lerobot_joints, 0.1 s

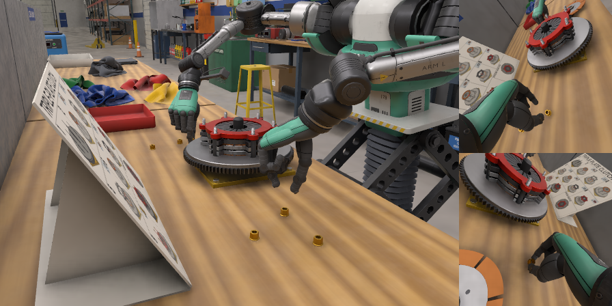R joints 110 64 -123 102 116 -35 -41, 501 -223 19, 0 0 -100, 50 87 0, 2, tips 16 35 124, 16 58 126, 6 45 63, -10 43 56, -22 41 51. L joints 115 77 -120 110 113 -44 -39, 468 258 63, -1 -1 -100, -52 86 0, 11, tips 15 -29 125, 15 -66 125, 6 -43 74, -10 -40 66, -22 -39 59. Torso joints 229. Base. Camera 796 820 342, -35 -88 -32, -93 37 -1
{"right_j1.pos": 109.8, "right_j2.pos": 64.5, "right_j3.pos": -122.8, "right_j4.pos": 101.8, "right_j5.pos": 115.7, "right_j6.pos": -35.5, "right_j7.pos": -40.9, "right_grip.pos": 2, "right_thumb_x.pos": 15.7, "right_thumb_y.pos": 35.1, "right_thumb_z.pos": 123.8, "right_index_x.pos": 15.8, "right_index_y.pos": 57.8, "right_index_z.pos": 125.6, "right_middle_x.pos": 6.3, "right_middle_y.pos": 45.4, "right_middle_z.pos": 62.8, "right_ring_x.pos": -9.8, "right_ring_y.pos": 43.2, "right_ring_z.pos": 55.9, "right_little_x.pos": -21.8, "right_little_y.pos": 41.5, "right_little_z.pos": 50.5, "left_j1.pos": 115.3, "left_j2.pos": 77.0, "left_j3.pos": -120.4, "left_j4.pos": 109.8, "left_j5.pos": 112.5, "left_j6.pos": -44.4, "left_j7.pos": -39.1, "left_grip.pos": 11, "left_thumb_x.pos": 15.0, "left_thumb_y.pos": -28.7, "left_thumb_z.pos": 124.7, "left_index_x.pos": 14.9, "left_index_y.pos": -65.6, "left_index_z.pos": 124.9, "left_middle_x.pos": 6.4, "left_middle_y.pos": -43.4, "left_middle_z.pos": 73.9, "left_ring_x.pos": -9.6, "left_ring_y.pos": -40.2, "left_ring_z.pos": 65.9, "left_little_x.pos": -21.6, "left_little_y.pos": -39.0, "left_little_z.pos": 59.2, "t1.pos": 229.2, "forward.pos": 0.0, "left.pos": 0.0, "turn_left.pos": 0.0}

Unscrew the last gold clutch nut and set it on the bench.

{"right_j1.pos": 109.2, "right_j2.pos": 64.2, "right_j3.pos": -122.7, "right_j4.pos": 101.5, "right_j5.pos": 115.7, "right_j6.pos": -35.1, "right_j7.pos": -41.2, "right_grip.pos": 0, "right_thumb_x.pos": 17.0, "right_thumb_y.pos": 48.8, "right_thumb_z.pos": 119.8, "right_index_x.pos": 18.5, "right_index_y.pos": 42.9, "right_index_z.pos": 119.8, "right_middle_x.pos": 6.3, "right_middle_y.pos": 45.4, "right_middle_z.pos": 62.7, "right_ring_x.pos": -9.9, "right_ring_y.pos": 43.4, "right_ring_z.pos": 55.9, "right_little_x.pos": -21.4, "right_little_y.pos": 41.5, "right_little_z.pos": 50.5, "left_j1.pos": 115.3, "left_j2.pos": 77.0, "left_j3.pos": -120.4, "left_j4.pos": 109.8, "left_j5.pos": 112.5, "left_j6.pos": -44.4, "left_j7.pos": -39.1, "left_grip.pos": 11, "left_thumb_x.pos": 14.9, "left_thumb_y.pos": -28.8, "left_thumb_z.pos": 124.7, "left_index_x.pos": 14.6, "left_index_y.pos": -65.1, "left_index_z.pos": 124.8, "left_middle_x.pos": 6.3, "left_middle_y.pos": -42.7, "left_middle_z.pos": 73.4, "left_ring_x.pos": -9.6, "left_ring_y.pos": -40.3, "left_ring_z.pos": 65.4, "left_little_x.pos": -21.5, "left_little_y.pos": -39.6, "left_little_z.pos": 59.4, "t1.pos": 229.2, "forward.pos": 0.1, "left.pos": 0.0, "turn_left.pos": 0.0}
